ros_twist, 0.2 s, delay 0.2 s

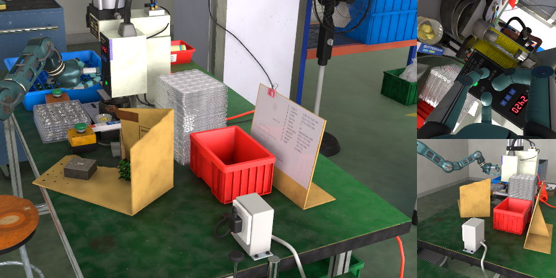R 612 452 214, 89 33 -31, 29 10 95, 11, tips 0 -3 154, 17 10 113, -17 10 113. Camera 143 -1334 885, 40 80 -44, 90 -43 3

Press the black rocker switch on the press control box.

twist: {linear: {x: -0.128, y: -0.019, z: 0.047}, angular: {x: 0.00, y: 0.00, z: 0.01}}
gripper: {position: 0.010}
thumb: {thumb_x: 0.000, thumb_y: 0.000, thumb_z: 0.000}
index: {index_x: 0.000, index_y: 0.000, index_z: 0.000}
middle: {middle_x: 0.000, middle_y: 0.000, middle_z: 0.000}
